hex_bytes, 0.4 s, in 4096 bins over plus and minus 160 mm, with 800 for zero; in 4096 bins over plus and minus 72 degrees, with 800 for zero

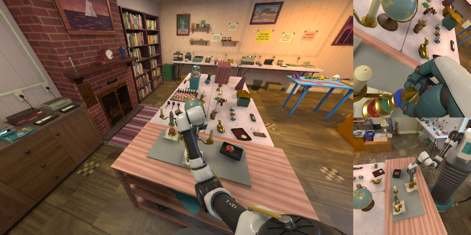R 118 489 528, -2 100 0, 45 0 89, 20, tips 15 28 124, 24 62 125, 6 65 125, -10 43 56, -22 42 51. Base. Camera 1556, 0 58 81, 100 0 0

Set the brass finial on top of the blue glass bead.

7F68107F77F67F9B72BD97F874482981287D820806891828800800800800800800800800800
